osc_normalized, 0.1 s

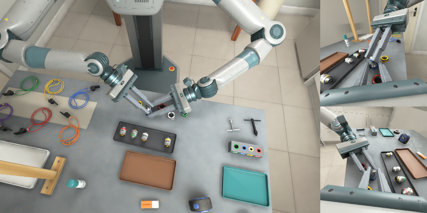R 578 105 49, 32 69 -64, 91 -42 0, 23. L 575 112 16, 32 -89 -33, -94 -34 0, 34. Camera 886 186 703, -44 -4 -90, -7 100 -1

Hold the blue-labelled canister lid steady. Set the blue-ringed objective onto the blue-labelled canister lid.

[0.000, 0.000, 0.000, 0.000, 0.000, 0.000, 0.41, 0.000, 0.000, 0.000, 0.000, 0.000, 0.000, 0.53]
